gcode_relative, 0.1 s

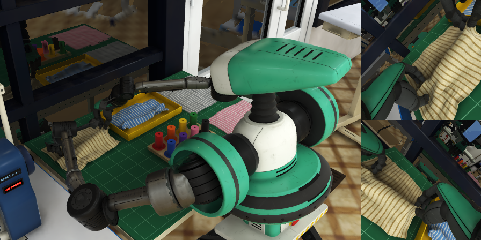R 681 82 861, 1 0 -100, 97 23 1, 0, tips 15 41 123, 23 54 125, 6 53 124, -10 43 56, -22 42 51. L 669 259 815, 1 -1 -100, -98 19 -1, 33, tips 16 -26 124, 23 -72 125, 6 -76 125, -10 -41 61, -21 -40 55. Base. Camera -402 762 1764, 58 -58 -57, -69 -73 4

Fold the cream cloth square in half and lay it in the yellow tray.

T2 G91 G1 X0.6 Y0.1 Z0.0 A0.0 B0.0 C0.0 S23.5
T2 M100 (ring) 0.1 -0.3 -1.2
T2 M100 (little) -0.2 0.0 -1.1
